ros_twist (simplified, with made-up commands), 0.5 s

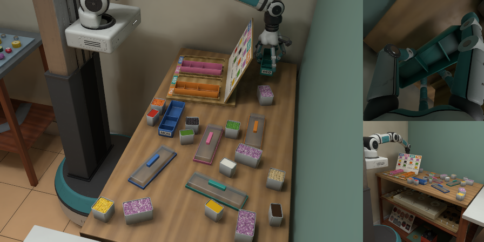R 768 270 83, 6 1 -100, -100 -5 -6, 62, tips 0 -39 146, 102 -33 138, 23 32 146, -22 32 146, -103 -33 138. Base. Camera 823 -1297 954, -22 74 -64, 95 30 2

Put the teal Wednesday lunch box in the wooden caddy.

twist: {linear: {x: 0.000, y: -0.097, z: 0.270}, angular: {x: -0.01, y: 0.02, z: -0.03}}
gripper: {position: 0.047}
thumb: {thumb_x: 0.000, thumb_y: 0.000, thumb_z: 0.000}
index: {index_x: 0.000, index_y: 0.000, index_z: 0.000}
middle: {middle_x: 0.000, middle_y: -0.002, middle_z: 0.000}
ring: {ring_x: -0.002, ring_y: -0.002, ring_z: -0.001}
little: {little_x: 0.000, little_y: 0.000, little_z: 0.000}
cmd_vel: {linear: {x: 0.000, y: 0.000}, angular: {z: 0.000}}
